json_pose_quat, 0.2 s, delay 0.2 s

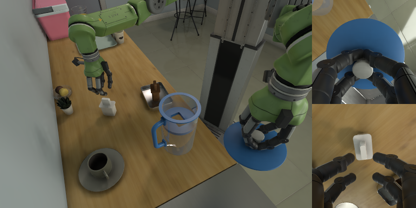R 648 -231 160, -2 1 -100, -89 -47 1, 27, tips 19 -21 146, 18 22 146, -18 21 146, -18 -22 146. L 595 343 282, 0 0 -100, -50 87 0, 0, tips 18 3 146, 18 -6 146, -18 -5 147, -18 5 146. Base. Camera 922 344 657, -50 -49 -71, -67 74 -5
{"right": {"position": [0.648, -0.231, 0.160], "rotation": [0.003, 0.856, -0.517, -0.010], "gripper": 0.027, "thumb": [0.019, -0.021, 0.146], "index": [0.018, 0.022, 0.146], "middle": [-0.018, 0.021, 0.146], "ring": [-0.018, -0.022, 0.146]}, "left": {"position": [0.595, 0.343, 0.282], "rotation": [0.002, -0.259, 0.966, -0.002], "gripper": 0.000, "thumb": [0.018, 0.003, 0.146], "index": [0.018, -0.006, 0.146], "middle": [-0.018, -0.005, 0.147], "ring": [-0.018, 0.005, 0.146]}, "base": [0.000, 0.000, 0.000]}

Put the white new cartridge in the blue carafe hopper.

{"right": {"position": [0.653, -0.232, 0.149], "rotation": [-0.001, 0.871, -0.491, -0.002], "index": [0.018, 0.021, 0.146], "ring": [-0.018, -0.021, 0.146]}, "left": {"position": [0.594, 0.343, 0.282], "rotation": [0.001, -0.259, 0.966, -0.003], "thumb": [0.018, -0.019, 0.133], "index": [0.018, 0.025, 0.126], "middle": [-0.018, 0.028, 0.125], "ring": [-0.018, -0.027, 0.125]}}
